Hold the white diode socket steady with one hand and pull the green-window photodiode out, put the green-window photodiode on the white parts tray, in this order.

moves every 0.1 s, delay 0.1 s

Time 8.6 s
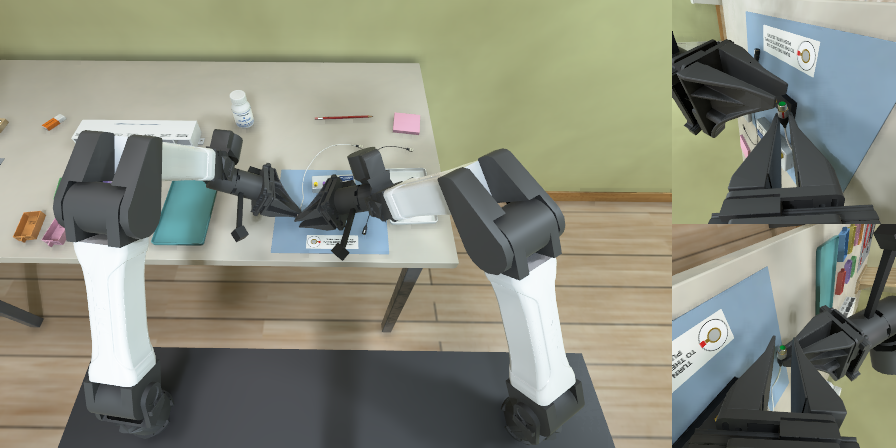C558 R479661349415550519454414520016 L479661356586551508452585477010

R498504505
R499503503
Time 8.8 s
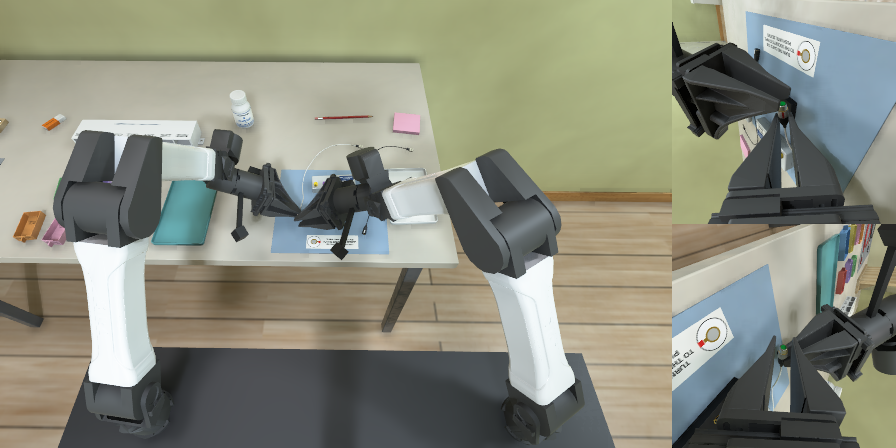C558 R478661350415549519454413520016 L479661356586551508452585477010

hold
hold
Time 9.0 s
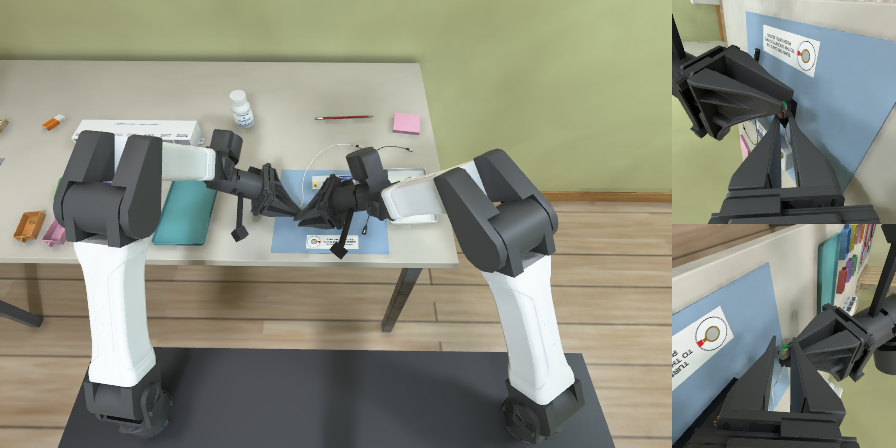C558 R478662350415549519454413520016 L479661356586551508452585477010

hold
R500501500500499500495
hold
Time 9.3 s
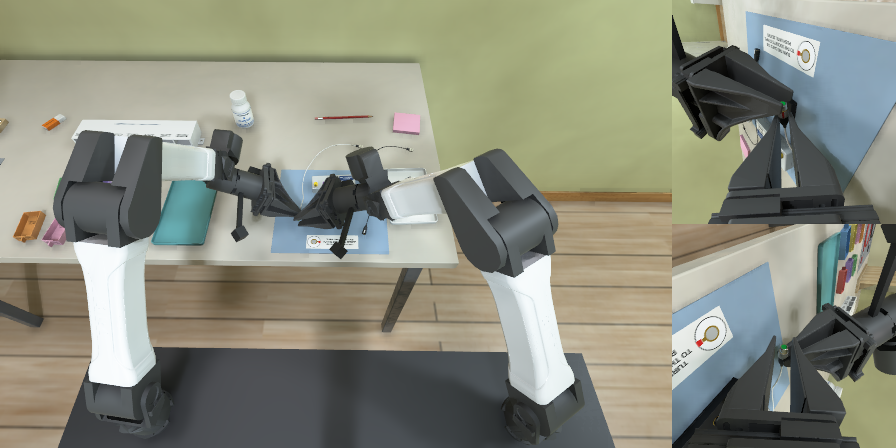C558 R478662351415549519454413520011 L479661356586551508452585477010

R500501500500500500497
hold
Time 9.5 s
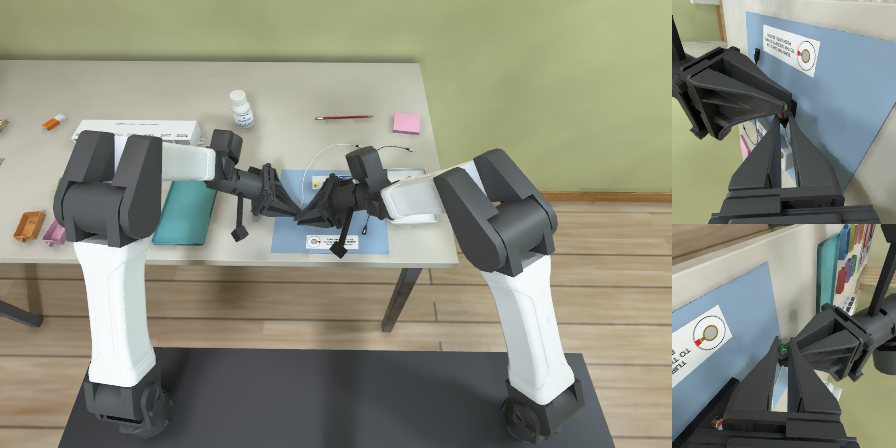C558 R478661351415549519454413519008 L479661356586551508452585478010

R501502500500500500497
hold
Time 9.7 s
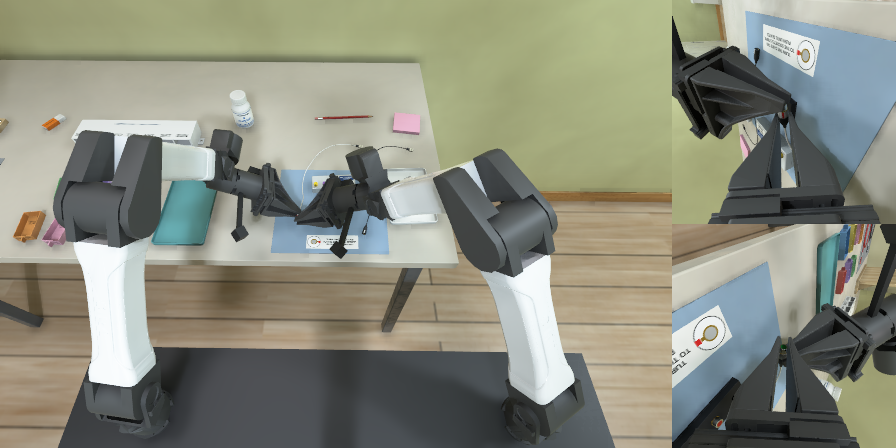C558 R478661351415549519454413519007 L479661356586551508452585478010

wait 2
R500501495498499500500 L501499502500500499500
R499501489496498500500 L500500503501499500500
R500501486495497500500 L500500505502499500500
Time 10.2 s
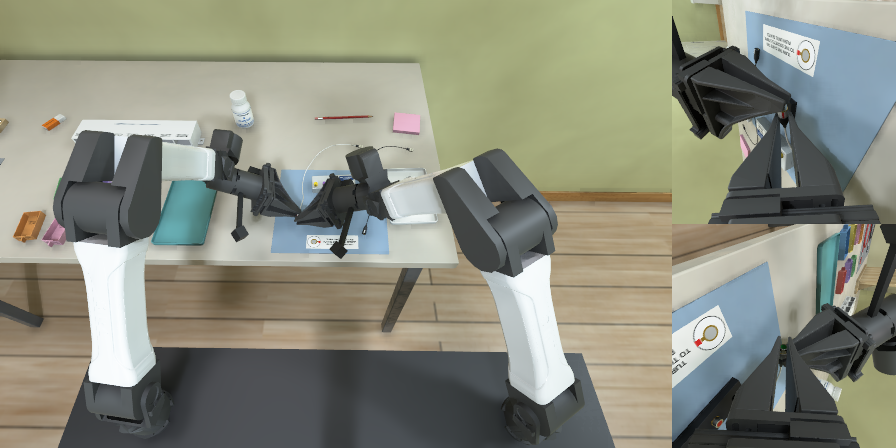C558 R478661350415549519454413519007 L479661356586551508452585477010

R500501485494496500500 L499500507503499500500
R499500483494495501500 L499500509505499500500
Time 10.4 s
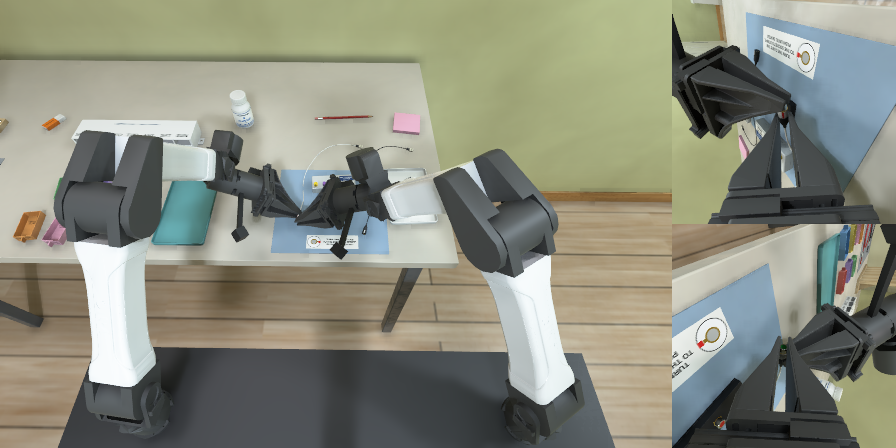C558 R478661349415549518454413520007 L479661356586551507452584476010

R499500480493495501500 L498500511506499501500
R499500478491494501500 L498500512
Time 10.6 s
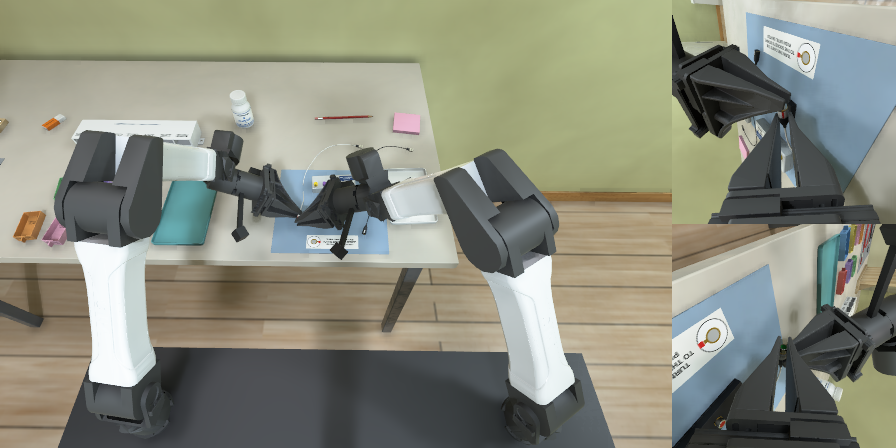C558 R478661349415549518454413520007 L479661356586551508452585477010

R499501480 L498500511506499501500
R500499489495497500500 L499501507
